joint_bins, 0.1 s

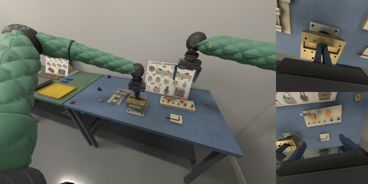R joints 103 43 -89 108 -78 97 -114, 725 -145 271, 0 0 -100, 0 -100 0, 110. L joints 117 41 -121 120 101 -69 66, 663 146 118, 1 0 -100, -8 -100 0, 6. Torso joints 620. Base. Camera 149 20 546, 79 19 -58, 23 -97 0

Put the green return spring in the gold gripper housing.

128 128 128 128 128 128 128 255 127 128 128 128 127 129 128 23 128 128 128 128
